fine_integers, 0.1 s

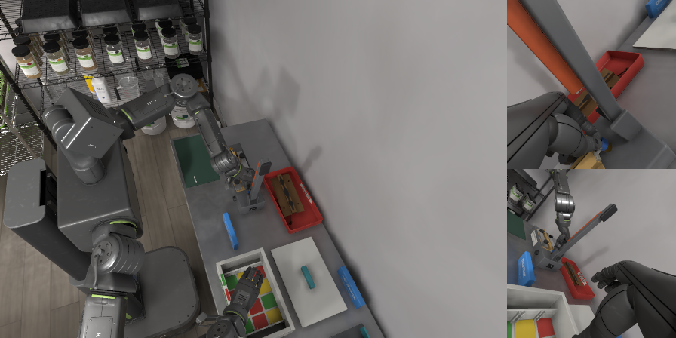R 362 -340 1042, 31 33 -89, 61 65 45, 81, tips 13 -11 103, 18 89 104, 3 89 105, -11 90 102, -24 88 86. L 518 28 946, 1 -1 -100, -98 18 -2, 0, tips 10 -34 105, 14 -41 105, 5 -37 53, -8 -36 48, -18 -34 44. Base. Camera 233 -575 1978, 26 54 -80, 93 -35 7
36248,-34045,104197,10602,26991,6436,8060,1299,-1065,10316,1820,8936,10408,312,8922,10540,-1084,9025,10213,-2356,8764,8588,51814,2848,94566,-20029,24111,-222,0,1010,-3388,10497,1420,-4131,10496,523,-3719,5334,-838,-3551,4795,-1833,-3449,4353,0,0,0

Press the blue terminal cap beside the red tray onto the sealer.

36410,-34023,104186,10616,27016,6422,8060,1310,-1030,10357,1815,8942,10405,317,8942,10537,-1079,9045,10207,-2347,8784,8598,51684,3086,93656,-20095,24155,-12,0,1410,-5238,9797,1720,-2531,9796,523,-3759,5258,-843,-3578,4731,-1832,-3549,4259,1,7,2
